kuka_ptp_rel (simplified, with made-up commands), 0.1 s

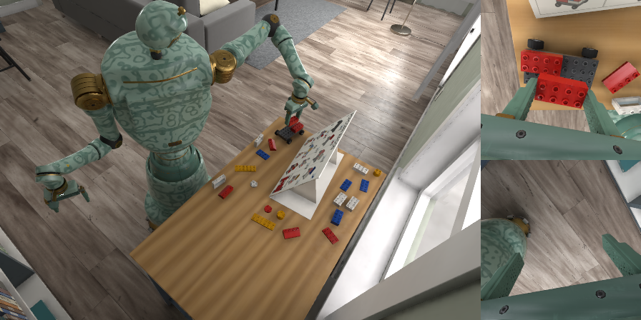R joints -5 -3 56 122 140 139 74, 194 -472 681, 1 0 -100, 5 -100 0, 110. L joints 75 124 -94 119 -108 72 -11, 206 565 840, 0 -2 -100, 25 -97 2, 62. Torso joints 248. Base. Camera 996 -115 1741, -56 29 -78, 40 91 6

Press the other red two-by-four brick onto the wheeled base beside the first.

L: PTP_REL {A1 0.38, A2 -0.19, A3 -1.67, A4 -1.58, A5 0.74, A6 -1.46, A7 -0.45}
L: GRIP(52.3)
